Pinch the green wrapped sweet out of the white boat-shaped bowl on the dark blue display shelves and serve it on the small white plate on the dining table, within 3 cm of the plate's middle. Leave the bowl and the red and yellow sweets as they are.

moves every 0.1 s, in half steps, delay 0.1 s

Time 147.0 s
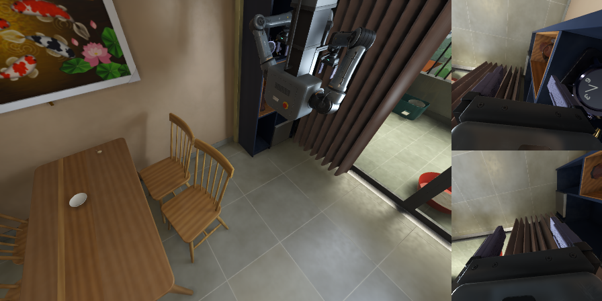C547 R683663597500600500448500585094e669579515 L614650676500600500448500585094e552587633

hold
B502499496
B506495486
B512490473
B518485460
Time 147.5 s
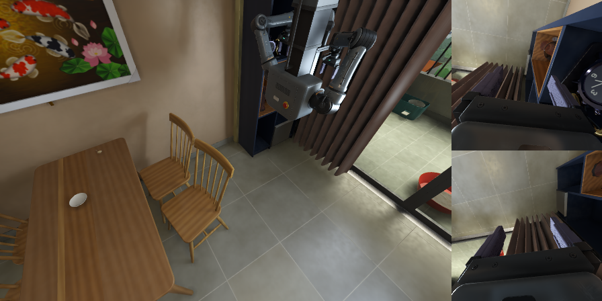C547 R686663595500600500450500587094e670579514 L620650675500600500450500587094e556587634

B522481449
B526478440
B529476433
B530474429
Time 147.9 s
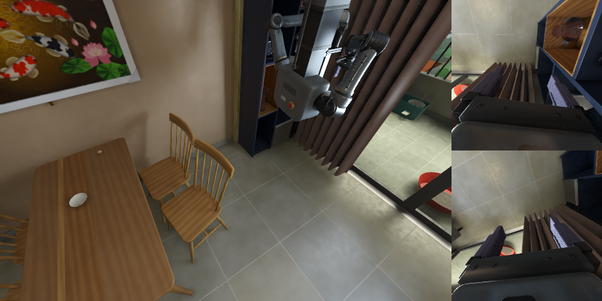C547 R708663578500600500466500594094e678579502 L657650668500600500465500594094e583587638

B530473428
B530474430
B529476433
B526478440
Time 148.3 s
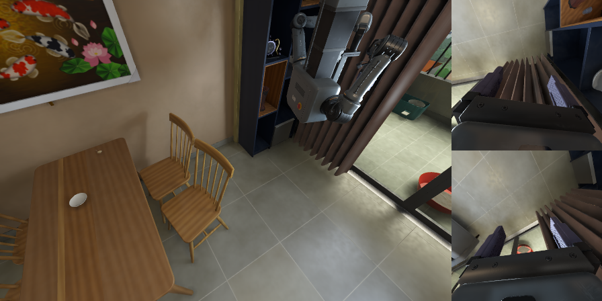C547 R733663550500600500487500599094e686579483 L703650650500600500487500599094e624586636

B521481449
B517486460
B512491472
B506495485
